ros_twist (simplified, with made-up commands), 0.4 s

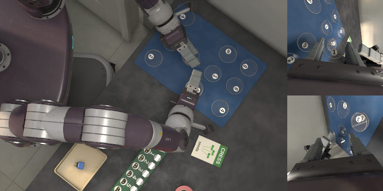R 520 -34 108, 25 79 -56, -20 -52 -83, 72. L 521 51 90, 62 -56 -54, 4 -67 74, 58. Base. Camera 387 -253 1326, -1 14 -99, 100 6 0

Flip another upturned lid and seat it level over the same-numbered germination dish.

right_twist: {linear: {x: 0.000, y: -0.001, z: 0.000}, angular: {x: 0.52, y: 1.61, z: -1.15}}
right_gripper: {position: 0.072}
left_twist: {linear: {x: 0.035, y: -0.024, z: -0.020}, angular: {x: -0.61, y: 0.45, z: 0.47}}
left_gripper: {position: 0.054}
cmd_vel: {linear: {x: 0.000, y: 0.000}, angular: {z: 0.000}}
